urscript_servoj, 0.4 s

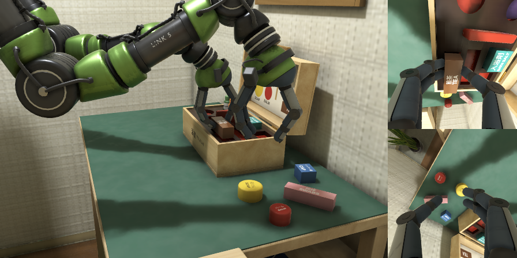R joints 16 21 100 -20 -85 -153, 594 -407 172, 0 0 -100, -67 74 0, 37, tips 0 -27 145, 12 27 147, -12 27 146. L joints -38 29 74 -24 -62 -139, 615 -155 112, 11 -11 -99, 99 -5 12, 26, tips 0 22 145, 12 -21 147, -12 -21 146. Torso joints 634. Base. Camera 269 -938 397, 31 89 -34, 94 -34 0
servoj([0.2763, 0.3580, 1.7381, -0.3526, -1.4824, -2.6622]) # right
rq_move(180) # right
set_thumb([0.000, -0.027, 0.145]) # right
set_index([0.012, 0.027, 0.147]) # right
set_middle([-0.012, 0.027, 0.146]) # right
servoj([-0.6703, 0.5064, 1.2876, -0.4190, -1.0755, -2.4261]) # left
rq_move(203) # left
set_thumb([0.000, 0.022, 0.145]) # left
set_index([0.012, -0.021, 0.147]) # left
set_middle([-0.012, -0.021, 0.146]) # left
set_torso([0.634])
set_base([0.000, 0.000, 0.0000])

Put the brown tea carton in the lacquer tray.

set_thumb([0.000, -0.027, 0.146]) # right
servoj([-0.6664, 0.5179, 1.2638, -0.4070, -1.0720, -2.4321]) # left
rq_move(233) # left
set_thumb([0.000, 0.014, 0.142]) # left
set_index([0.012, -0.014, 0.145]) # left
set_middle([-0.012, -0.015, 0.144]) # left
set_base([0.000, 0.000, -0.0003])
